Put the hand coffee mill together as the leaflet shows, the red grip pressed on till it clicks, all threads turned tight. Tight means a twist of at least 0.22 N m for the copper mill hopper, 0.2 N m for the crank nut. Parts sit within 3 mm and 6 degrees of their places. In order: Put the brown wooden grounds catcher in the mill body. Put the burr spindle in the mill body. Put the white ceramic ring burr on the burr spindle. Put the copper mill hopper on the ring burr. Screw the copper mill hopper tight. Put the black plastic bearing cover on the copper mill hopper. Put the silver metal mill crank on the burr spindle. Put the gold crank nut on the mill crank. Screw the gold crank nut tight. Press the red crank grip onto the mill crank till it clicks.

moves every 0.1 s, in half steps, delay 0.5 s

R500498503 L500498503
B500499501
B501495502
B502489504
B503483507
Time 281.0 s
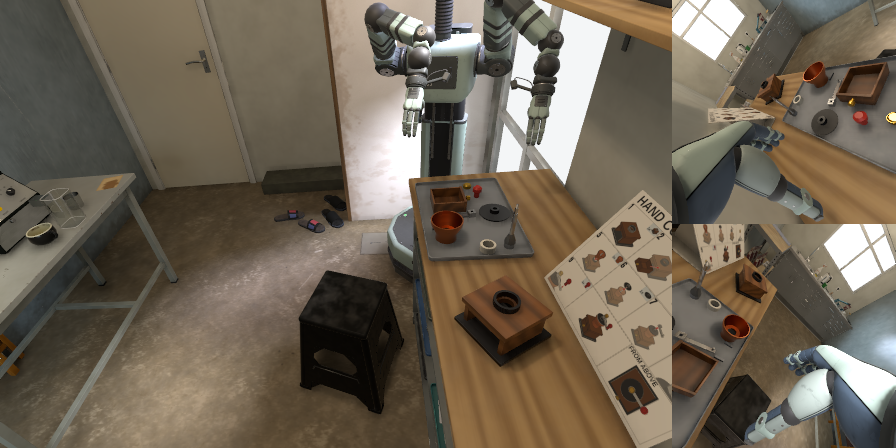C538 R548630530500600501463501407081t513490603i518589604m503590605r489590602e528563612 L636644526499600500537501593081t513510603i518411604m503411605r489410602e620551589

B503478509
B504473511
L498498504 B505468513
B506464516
B507459517
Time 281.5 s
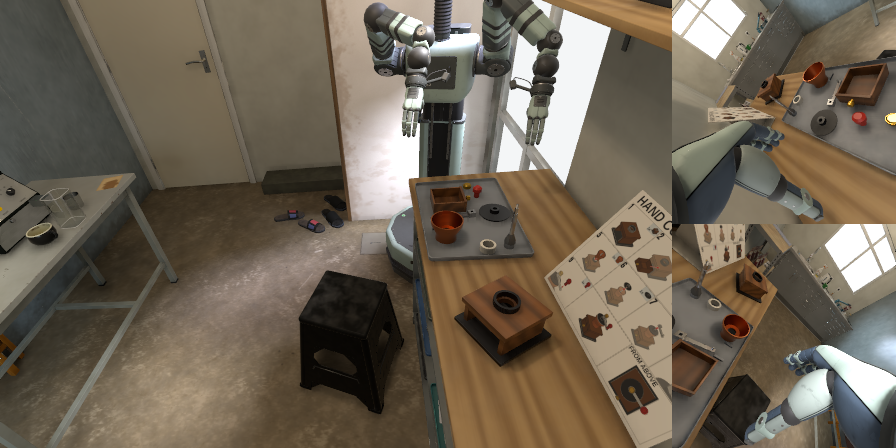C538 R546630530500600501464501407081t513490603i518589604m503590605r489590602e524563612 L634644527499600500536501593081t513510603i518411604m503411605r489410602e617551590

B508455519
B509450521
B509446523
R488494517 B509442524
B510439525
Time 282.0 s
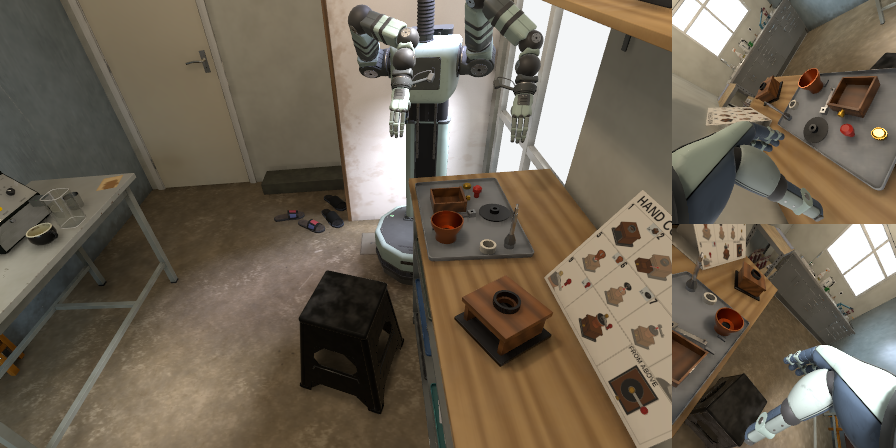C538 R535630532500600501469501405081t513490603i518589604m503590605r489590602e509563613 L623644533499600500531501595081t513510603i518411604m503411605r489410602e603551595

B511437526
B512435527
B512433529
B512430530
B512428530
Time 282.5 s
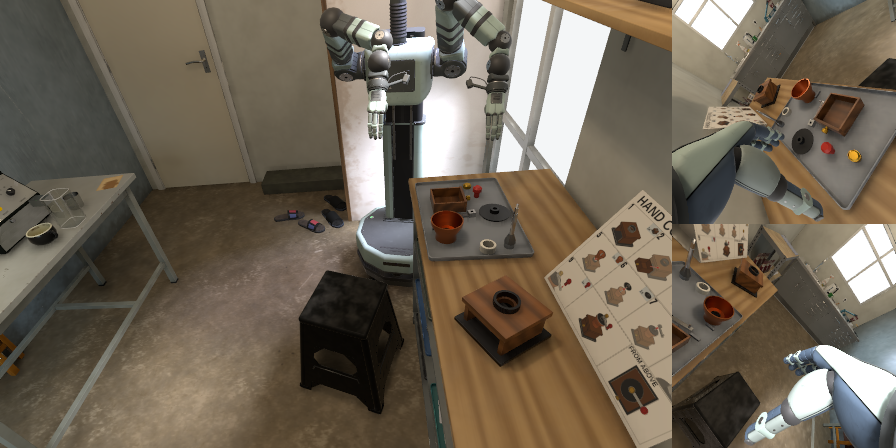C538 R518630533500600501476501403081t513490603i518589604m503590605r489590602e488562613 L606643541499600499523501597081t513510603i518411604m503411605r489410602e583551602

B513427530
B514425532
B513426531
B513427531
B513428531
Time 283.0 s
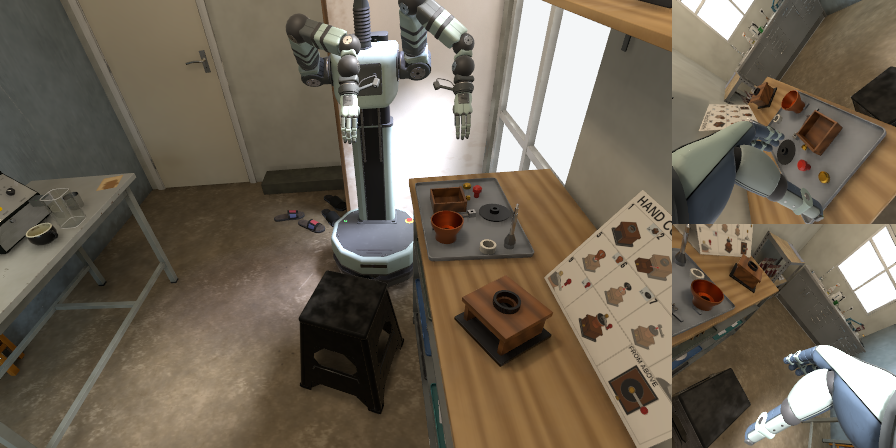C538 R496630532500600501487501401081t513490603i518589604m503590605r489590602e458562608 L583643550499600499513501599081t513510603i518411604m503411605r489410602e554551608

B513428530
B512429529
B512431529
B512433528
B511435527
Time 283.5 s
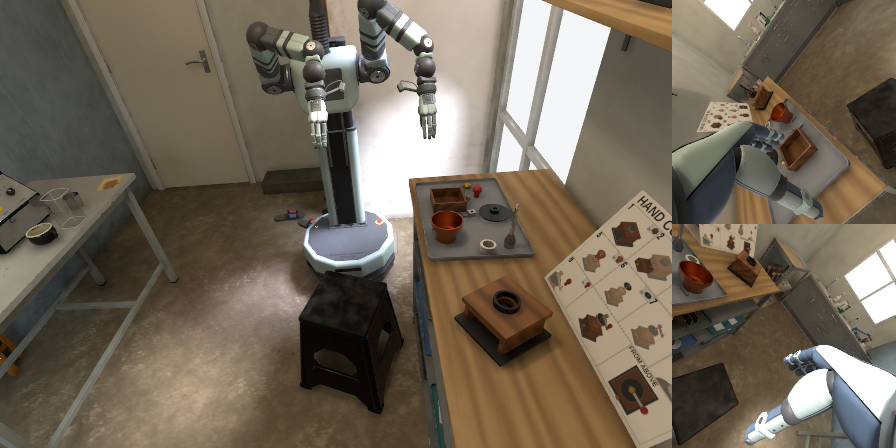C538 R470630527500600501500501400081t513490603i518589604m503590605r489590602e422562597 L554644556499600499500501600081t513510603i518411604m503411605r489410602e517551609

B511438526
B510441525
B510444524
B509448522
B508452520
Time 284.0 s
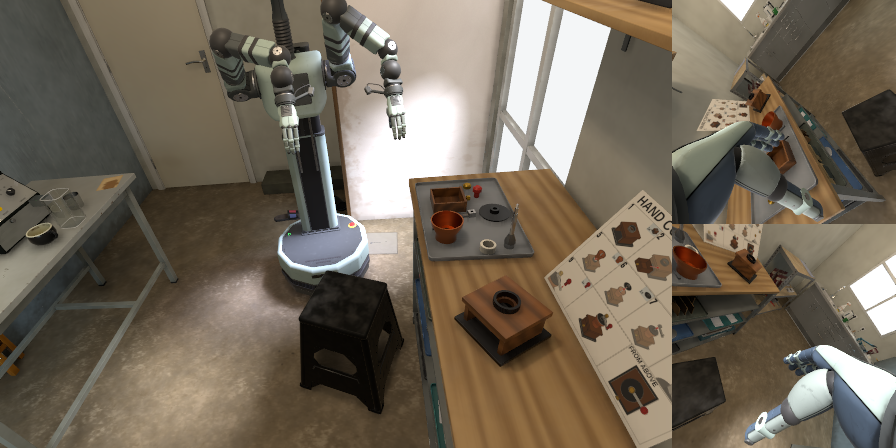C538 R449630522499600501511501401081t513490603i518589604m503590605r489590602e392563584 L529643559499600499489501599081t513510603i518411604m503411605r489410602e485551607

B507456518
B506461517
B506466515
B505470512
B504475510
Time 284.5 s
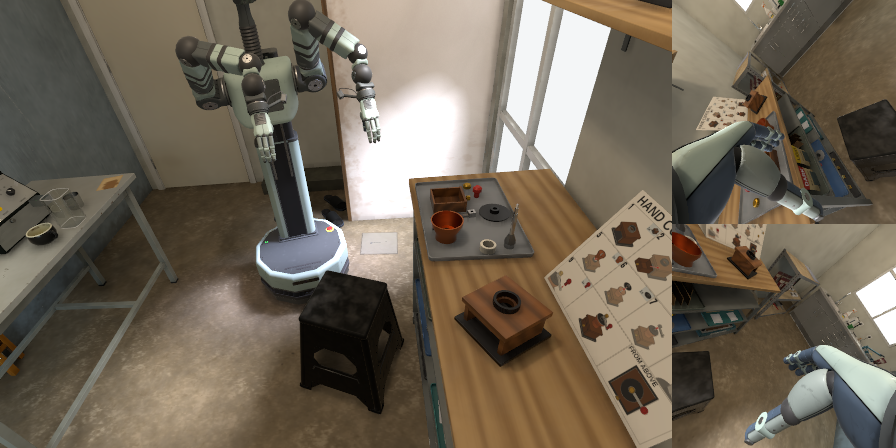C538 R431630514500600501519501402081t513490603i518589604m503590605r489590602e370563572 L508644558500600499481501598081t513510603i518411604m503411605r489410602e461551603

B503481508
B502486506
B501491504
hold
B502498501
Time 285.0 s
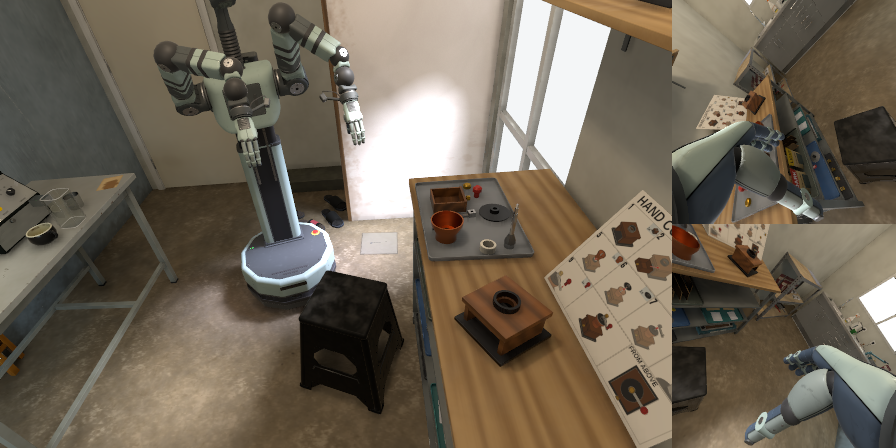C538 R421630509500600501524501403081t513490603i518589604m503590605r489590602e358563564 L495644557500600499475501597081t513510603i518411604m503411605r489410602e446551600

B506494503
B510489506
B514484509
B518480511
B522475514
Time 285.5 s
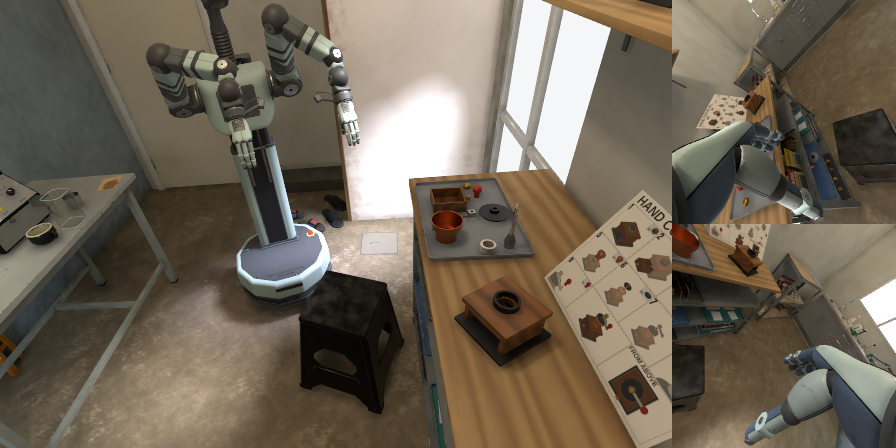C538 R419630508499600501526501403081t513490603i518589604m503590605r489590602e355563562 L493644557500600499474501597081t513510603i518411604m503411605r489410602e443551599

B525472516
B529468518
B532465520
B535461522
B538458523
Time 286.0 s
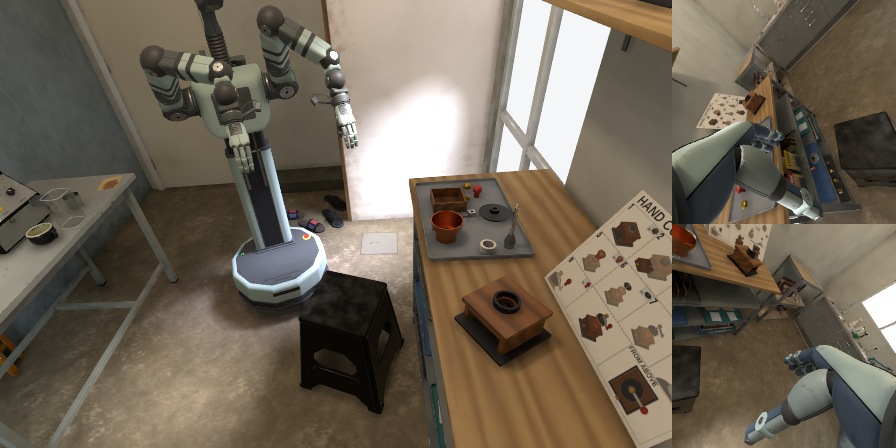C538 R417630499499600501529501404081t513490603i518589604m503590605r489590602e351563551 L489644551500600499471501596081t513510603i518411604m503411605r489410602e437551590

B541455525
B544453527
B545451528
B547450529
B548448529
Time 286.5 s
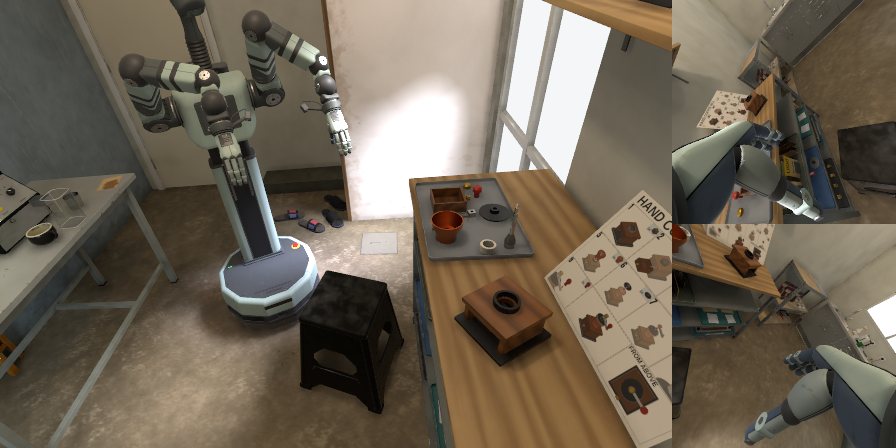C538 R415630482499600501535501407081t513490603i518589604m503590605r489590602e346563532 L483644539500600499464501593081t513510603i518411604m503411605r489410602e430551577

B550447530
B550446531
B550446531
B550446531
B550446530
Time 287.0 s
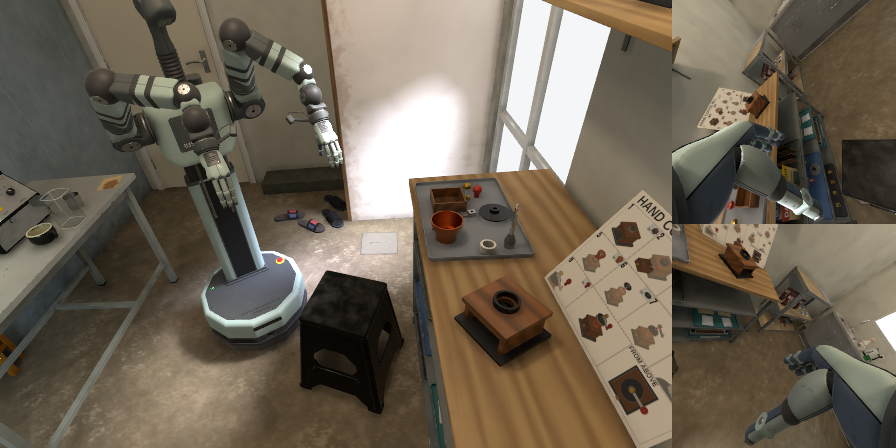C538 R413630453499600501546501411081t513490603i518589604m503590605r489590602e338563492 L474644517500600499454501589081t513510603i518411604m503411605r489410602e416551547

B549447530
B548448529
B547449529
B545451528
B543454527
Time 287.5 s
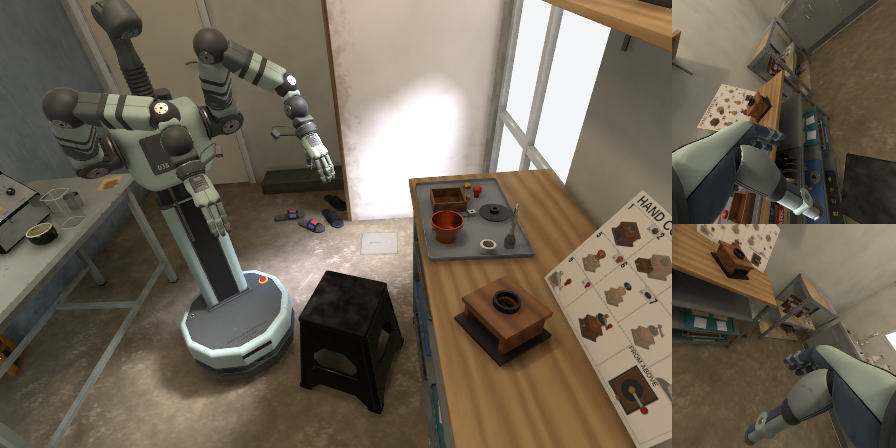C538 R414630424499600501556501417081t513490603i518589604m503590605r489590602e335563454 L467644494500600499444501583081t513510603i518411604m503411605r489410602e406551517

B540456525
B538459523
B535462521
B532465519
B528469517
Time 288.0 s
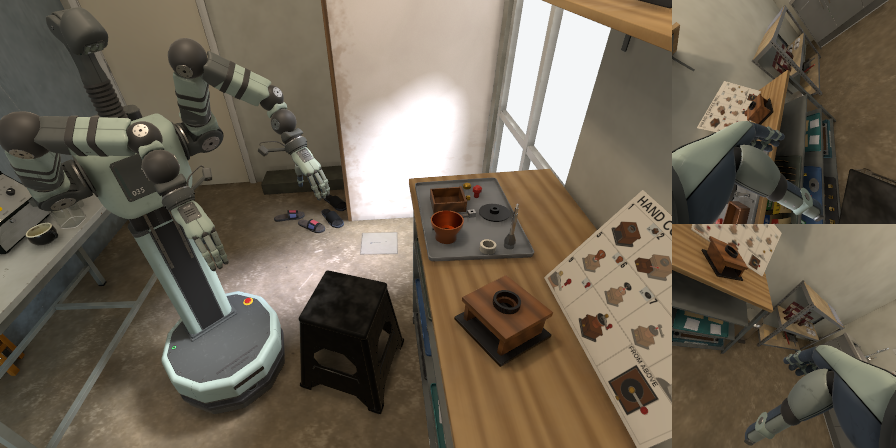C538 R418630399499600501564501423081t513490603i518589604m503590605r489590602e336563425 L464644475500600499436501577081t513510603i518411604m503411605r489410602e401551494

B524473515
B521477513
B517481511
B513485509
B509490506
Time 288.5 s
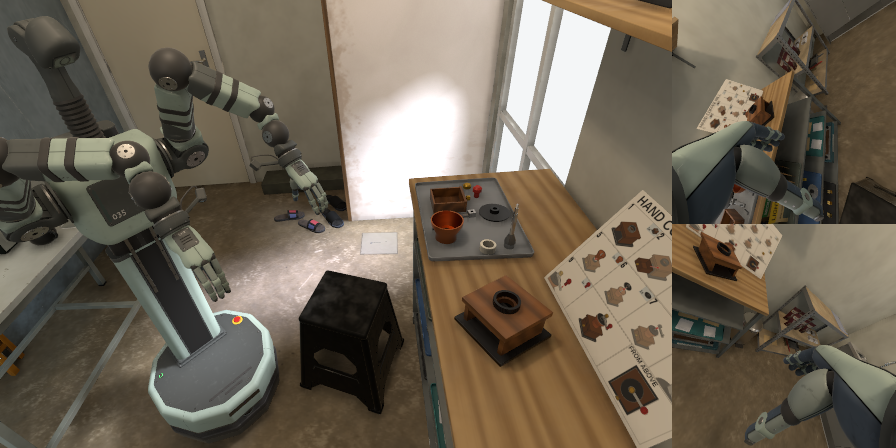C538 R423630379499600501570501428081t513490603i518589604m503590605r489590602e340563397 L463644458500600499430501571081t513510603i518411604m503411605r489410602e399551471

B505495503
B504497502
B509495505
B520490510
B532484515
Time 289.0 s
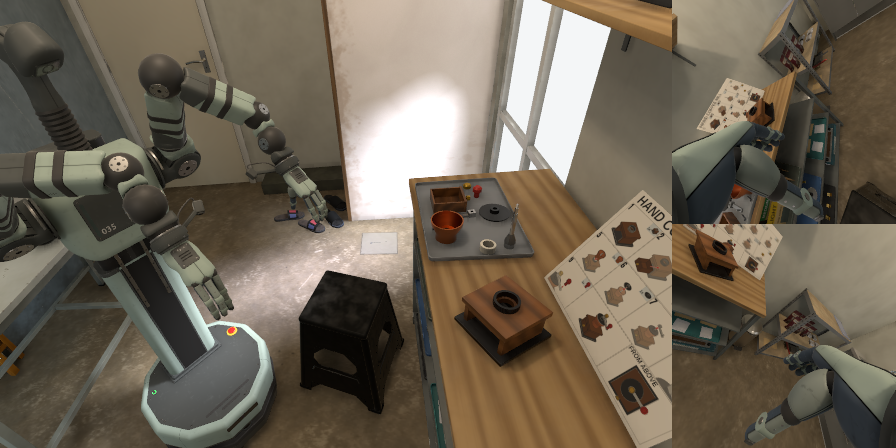C538 R426630369499600501573501431081t513490603i518589604m503590605r489590602e342562382 L462644449500600499427501568081t513510603i518411604m503411605r489410602e398551459

B541480519
B546478522
B548477524
B547477523
B542480521
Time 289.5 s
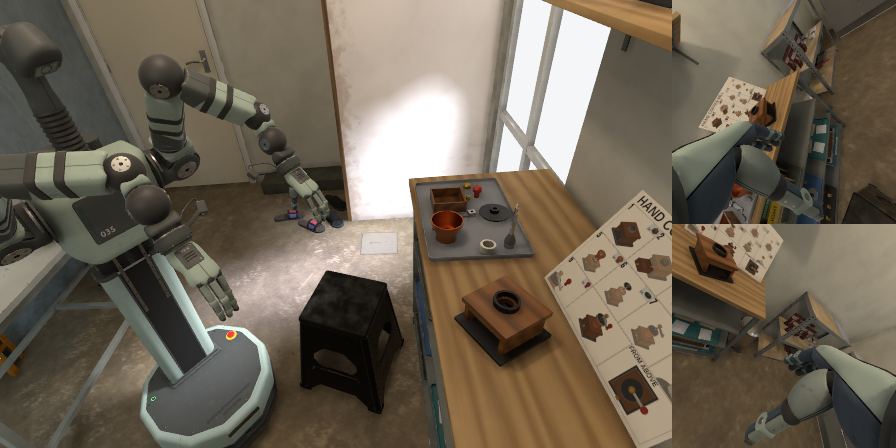C538 R430629366499600500575500433081t513490603i518589604m503590605r489590602e346563376 L464643448500600498425501566081t513510603i518411604m503411605r489410602e400551454

B534484517
B524488512
B513493506
B505498503
B505500502
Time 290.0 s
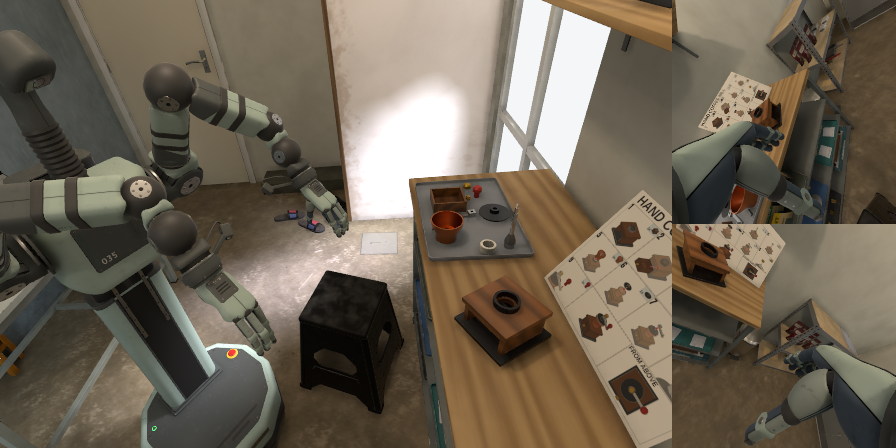C538 R451631346499600501580501440081t513490603i518589604m503590605r489590602e366563349 L478644431500600499420500560081t513510603i518411604m503411605r489410602e412551433

B512501505
B519501508
B526501510
B532500512
B537501515
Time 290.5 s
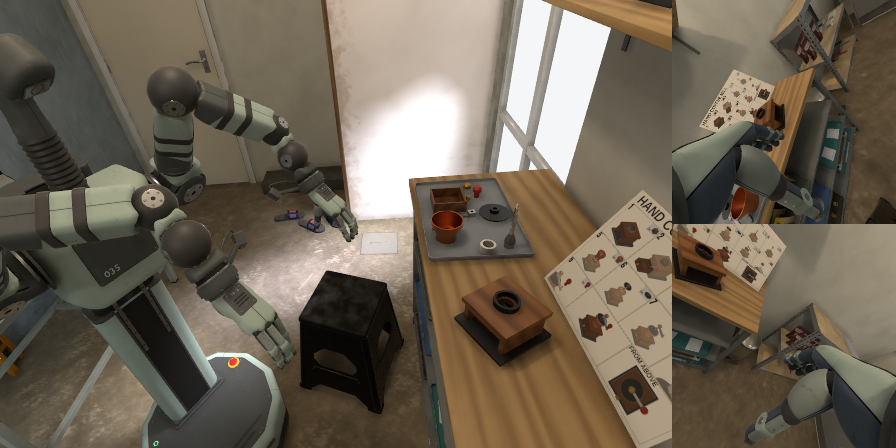C538 R456630343499600500582501442081t513490603i518589604m503590605r489590602e372562343 L480643428500600499418501557081t513510603i518411604m503411605r489410602e416551427

B541501517
B545502519
B549502520
B552502521
B554502522
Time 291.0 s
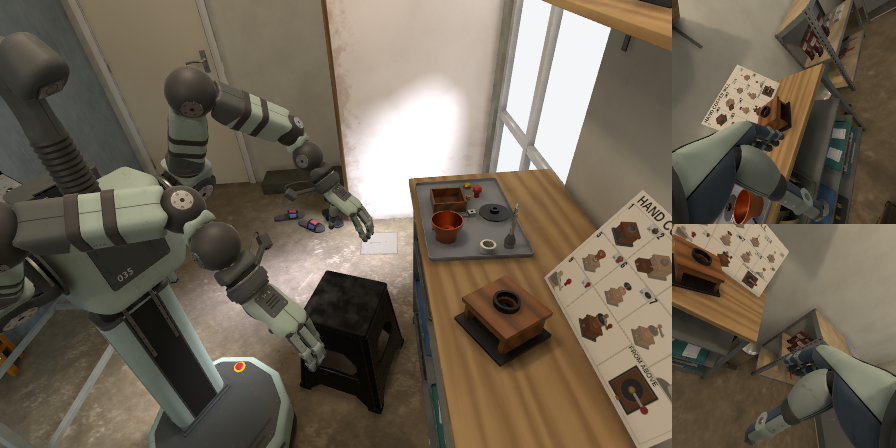C538 R472631339499600500584501446081t513490603i518589604m503590605r489590602e388563336 L493644425500600499416500554081t513510603i518411604m503411605r489410602e428552422

B555502523
B555502523
B555502522
B554502522
B553502521
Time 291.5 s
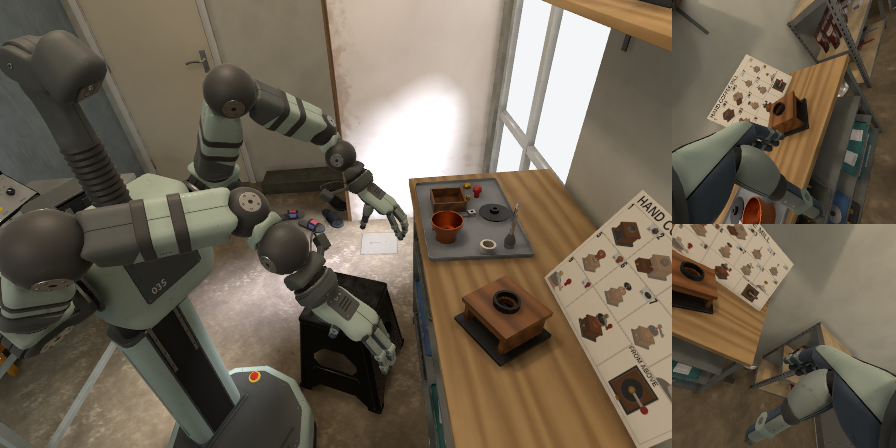C538 R501630336499600500588501452081t513490603i518589604m503590605r489590602e417563326 L515644423500600499412501547081t513510603i518411604m503411605r489410602e451552415

B550502521
B547502519
B542502518
B538501515
B533501513
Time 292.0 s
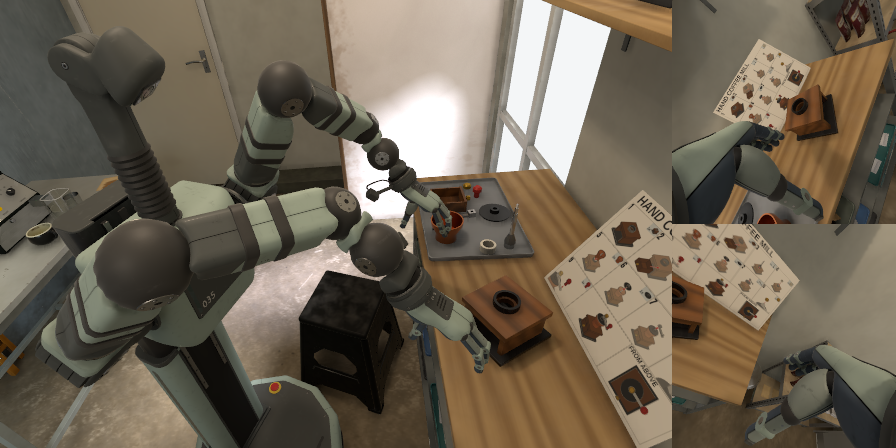C538 R532630334499600500592501460081t513490603i518589604m503590605r489590602e449563317 L539644422500600499408501540081t513510603i518411604m503411605r489410602e476551409

B528501511
B521501509
B515500507
B509500504
hold
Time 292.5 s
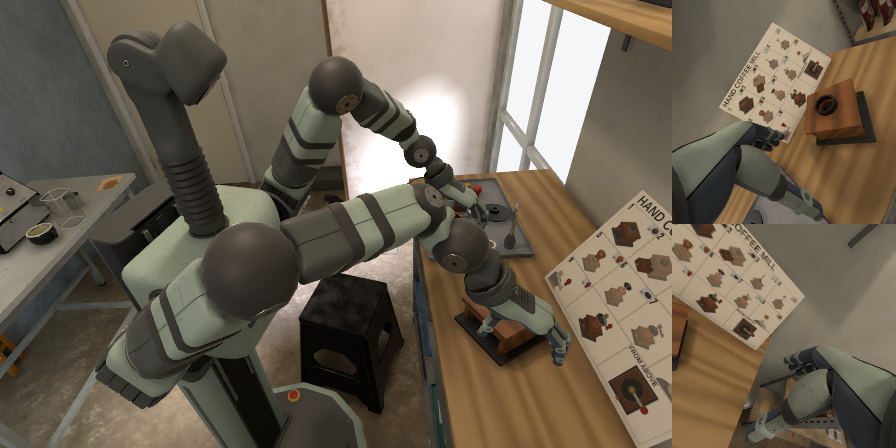C538 R556630334499600500594501466081t513490603i518589604m503590605r489590602e474562312 L558644423500600499406501534081t513510603i518411604m503411605r489410602e495551405

hold
hold
hold
hold
hold
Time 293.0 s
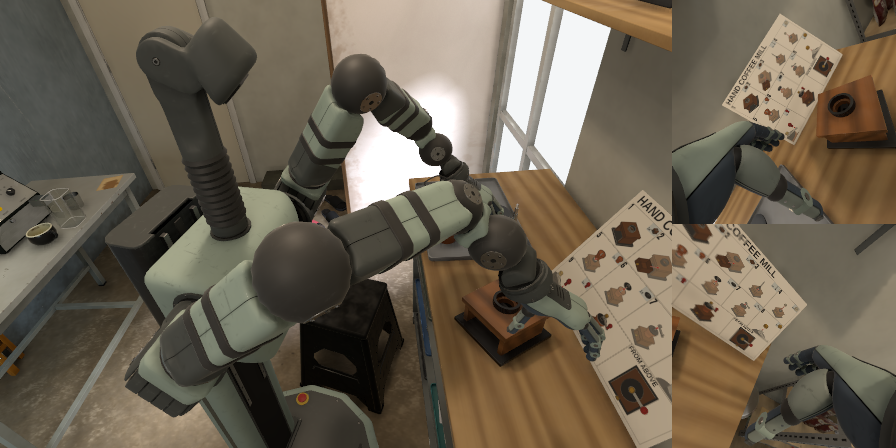C538 R564630335499600500595501468081t513490603i518589604m503590605r489590602e483562311 L564644423500600499405500532081t513510603i518411604m503411605r489410602e501551405

hold
hold
hold
B506502502
B517505505
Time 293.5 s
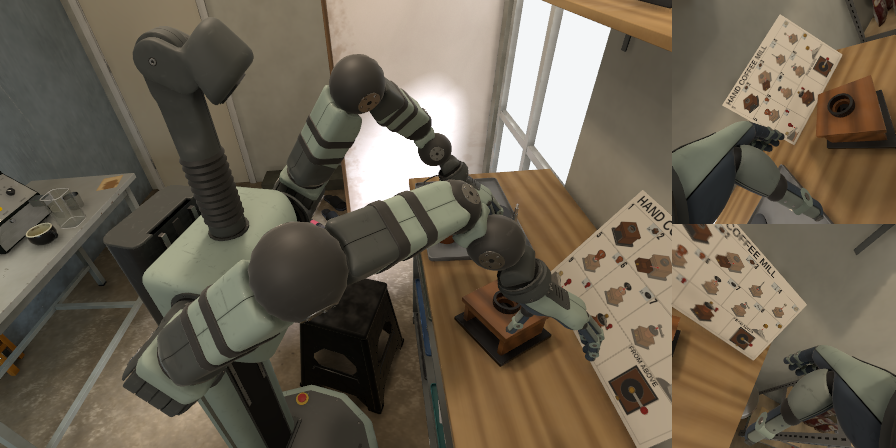C538 R564630335499600500595501468081t513490603i518589604m503590605r489590602e483563311 L564644423500600499405500532081t513510603i518411604m503411605r489410602e501551404

B529509508
B537511510
B539512511
B534510510
B523507507
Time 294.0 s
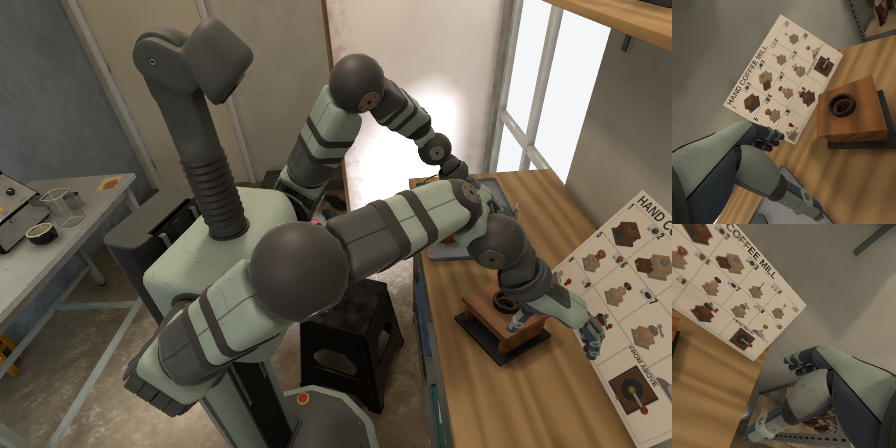C538 R566629335500600500595500468081t513490603i518589604m503590605r489590602e487563311 L565643424501600499405501531081t513510603i518411604m503411605r489410602e504551405

B510503503
hold
hold
hold
hold
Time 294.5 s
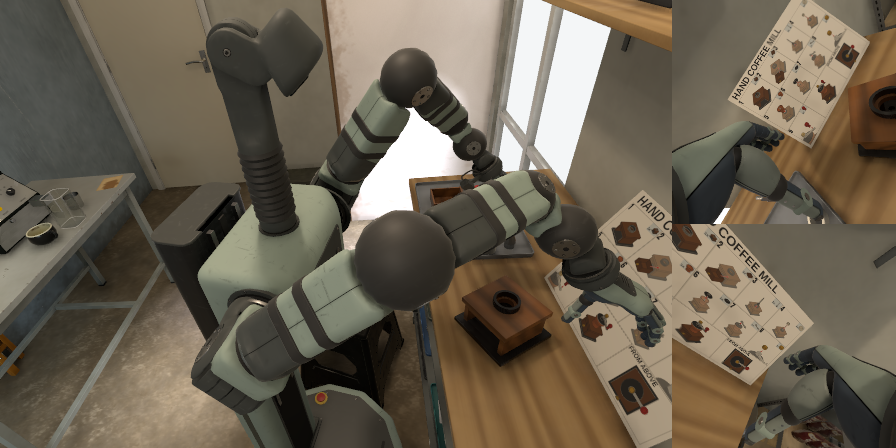C538 R588631340498600500596502471081t513490603i518589604m503590605r489590602e505563313 L584645428500600499404500528081t513510603i518411604m503411605r489410602e520552406

hold
hold
hold
hold
hold
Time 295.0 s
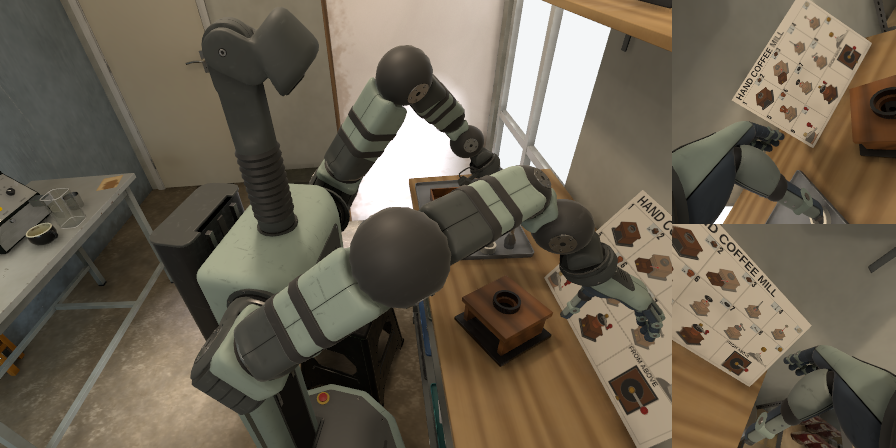C538 R587630340499600500596501472081t513490603i518589604m503590605r489590602e508563313 L583643428501600499404501528081t513510603i518411604m503411605r489410602e522551407

hold
Lr500501500
Li501500500m501500500r500517501
Li502500500r501544490
Lm502500500r502554465
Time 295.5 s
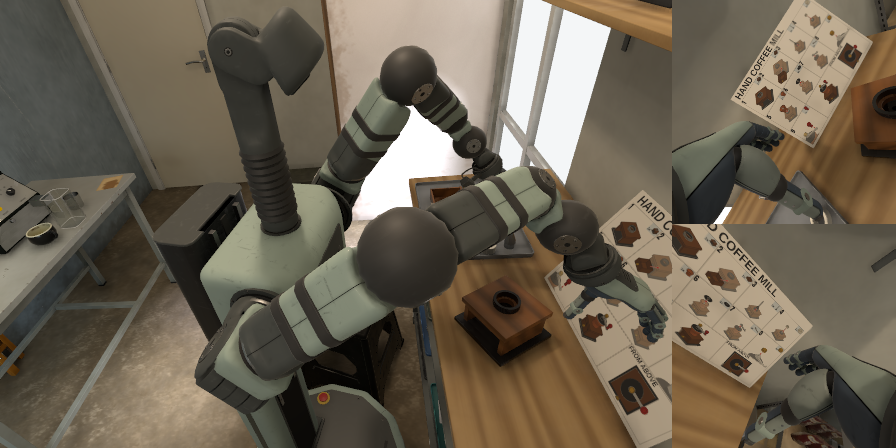C538 R587630340499600500596501472081t513490603i518589604m503590605r489590602e508563313 L583643428501600499404501528081t513510603i518411604m503411605r489410602e522551407

Lr502538456
hold
hold
Lr500500495
R496500498500498500500 L497500502t500499500i500504501m500502500r500499496
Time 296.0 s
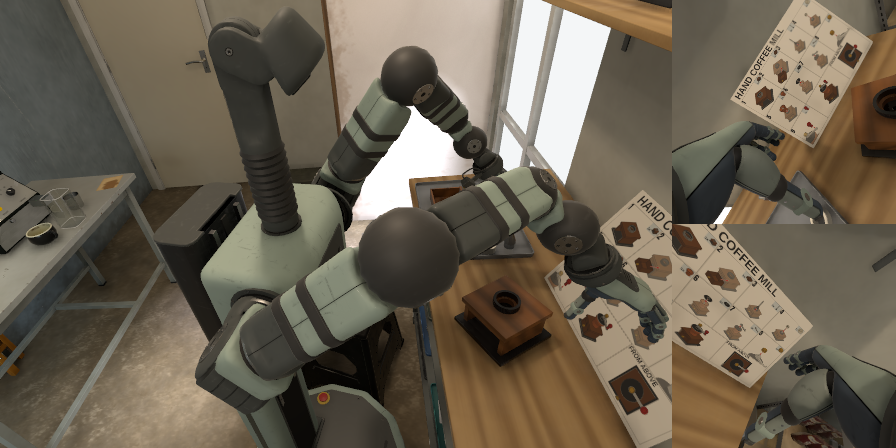C538 R588630340499600500596501472081t513490603i518589604m503590605r489590602e508563313 L584644428500600499404501528081t513510603i519411604m504411605r490452592e522551407

R492508496500490500500 L498502517500498500500t500495501i500508501m500505500
R487518493500480500500 L499506538t500492501i500510501m500508500
R480530487500466500500 L501512564500496500500t500490501i500511500m500510500
R477538483500454500500 L502518584500494500500t500489500i500511500m500511500
R473550481500444500500 L502522604502492499500t500489500i500510500m500511500
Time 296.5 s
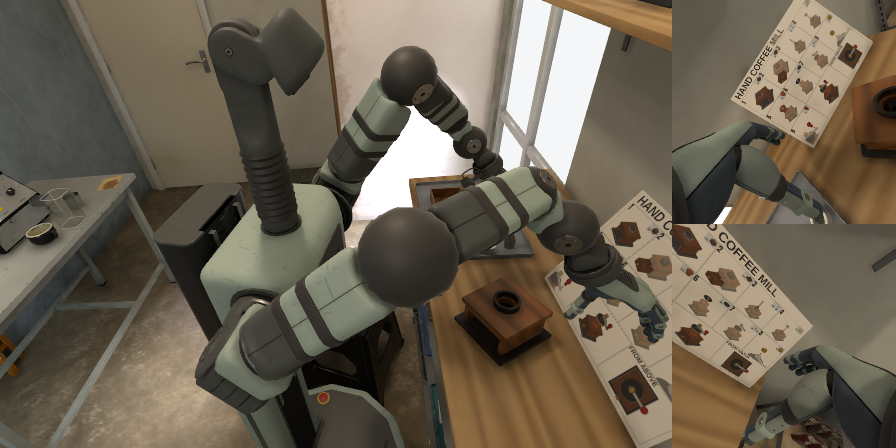C538 R588630340499600500596501472081t513490603i518589604m503590605r489590602e508563313 L584644428500600499404501528081t513511603i520411604m505411605r492467558e522551407

R469556479502436499500 L501526620502490499500t500489500i500504500m500511500
R465558477502432499500 L502530624500490500500t500494500i500504500m500505500
R466558475500434497500 L502534622500490500500t500498500i500501500m500501500
R473548481499446498500 L503538619502490499500t500487499i500508499m500505499r500500499
R479534486500458500500 L503542619502492499500t500499500i500501500m500502500r500501500
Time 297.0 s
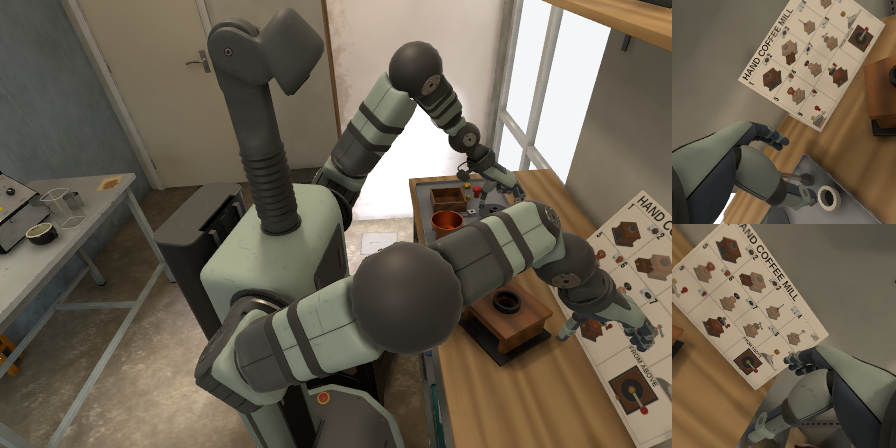C538 R584638337499600499600501501081t513490603i518589604m503590605r489590602e506564302 L584647444500600499403500524060t513498605i520427605m505423605r492466555e527552418

R486522491500470500500 L502546622502492499500t500490499i500505499m500506499
R490514493500480500500 L502550622501490502500t500505500i500497500m500499500r500500501
R492508496e503514490 L503550619500490500500
L503546613502492499500
L500540586502494499500
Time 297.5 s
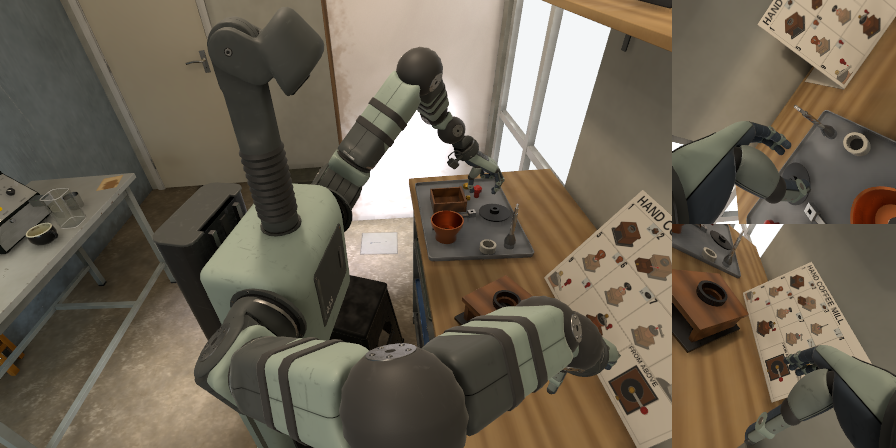C538 R576653332500600500582500557081t513490603i518589604m503590605r489590602e502573281 L586658481500600499401501515038t513484604i520435605m505433605r492466555e534564449

R498498497500500500500 L499536551502496499500
L500530523502496499500
L499524506
L498522501
L497518500
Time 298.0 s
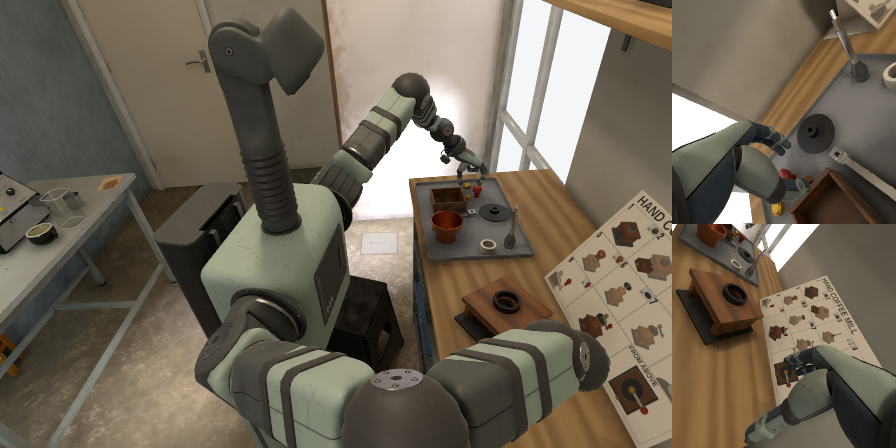C538 R574655331500600500577500564081t513490603i518589604m503590605r489590602e502576279 L587671509500600499400500508043t513489604i520433605m505433605r492466556e532580469

L497510500
hold
L498498497
hold
hold
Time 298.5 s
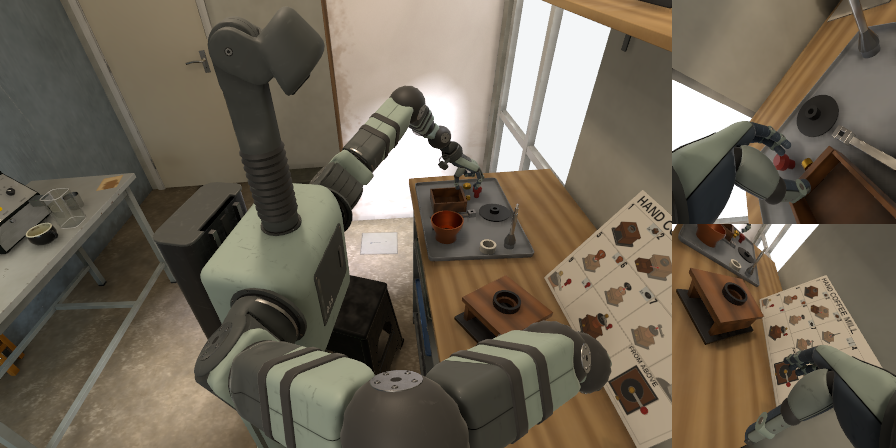C538 R574655331500600500577500564081t513490603i518589604m503590605r489590602e502576279 L587679514500600500400500506044t513489604i520433605m505432605r492466556e531590476

hold
hold
hold
R496498498 L496496498
hold
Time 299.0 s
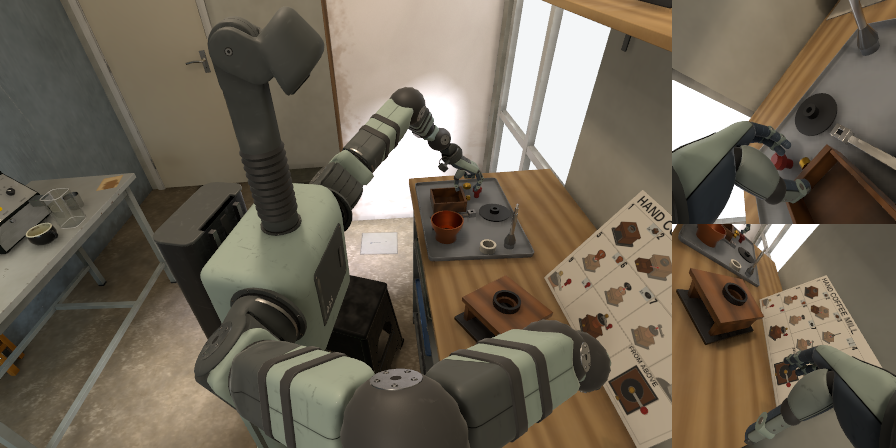C538 R574655331500600500577500564081t513490603i518589604m503590605r489590602e502576279 L587680514500600500400500506044t513489604i520433605m505432605r492466556e531591476

R496498498
L498496497
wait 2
R496500498 L500504500
L504512502
L503522500
L502530499
L499530498
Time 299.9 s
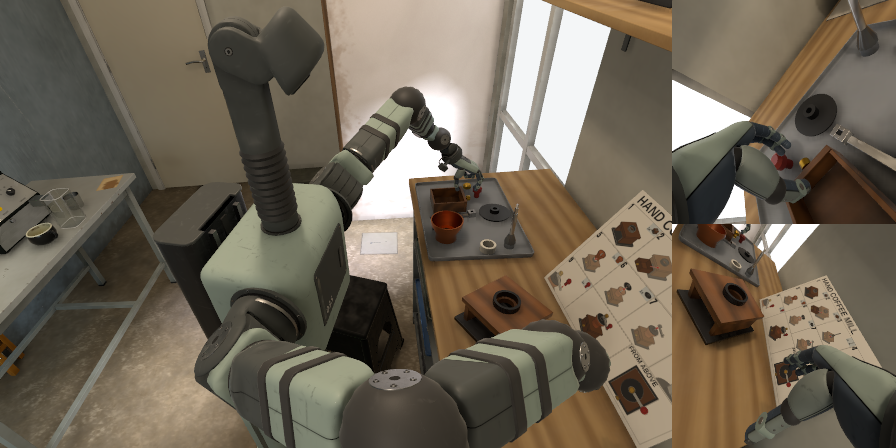C538 R574655331500600500577500564081t513490603i518589604m503590605r489590602e502576279 L587680514500600500400500506044t513489604i520433605m505432605r492466556e531590476

L496526498
L497518500
L497512500
hold
hold
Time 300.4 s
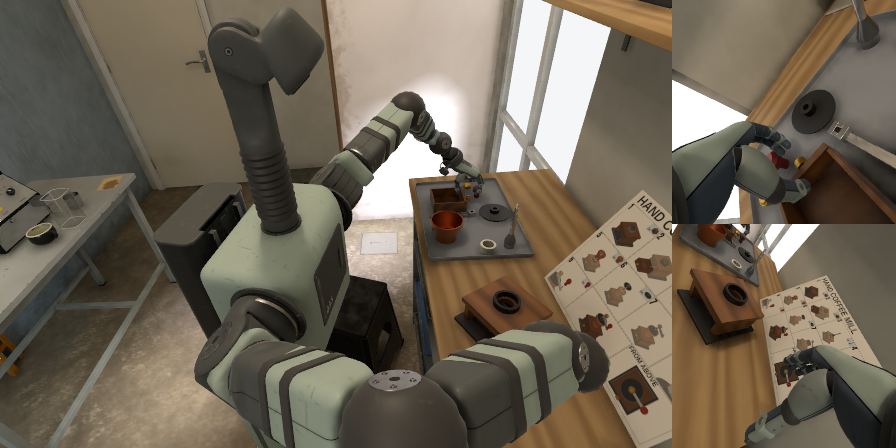C538 R574655331500600500577500564081t513490603i518589604m503590605r489590602e502576279 L588685514500600500400500506044t513489604i520433605m505432605r492466556e532596477

hold
Lt500496500i500503500m500503500
Lt500492500i500507500m500506500
R497498500 Lt500489500i500510500m500510500
Lt500489500i500511500m500511500
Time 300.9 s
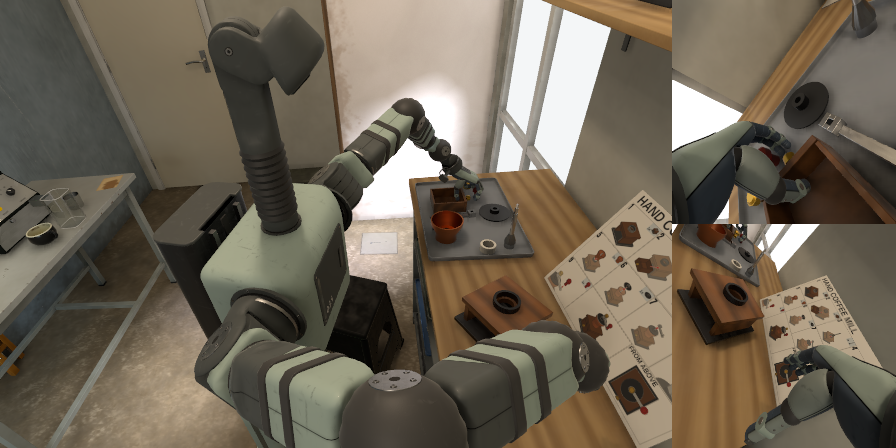C538 R574655331500600500577500564081t513490603i518589604m503590605r489590602e502576279 L588689514500600500400500506044t513489604i520433605m505432605r492466556e532598478

Lt500499500i500501500m500501500r500500499
Lt500494498i500502499m500501499r500500498
Lt501487496i499504498m500503498r500500497
Lt501484496i499507498m500506498
Lt501487496m500506498r500500498
Lt501487497i499509499m500507498r500500498
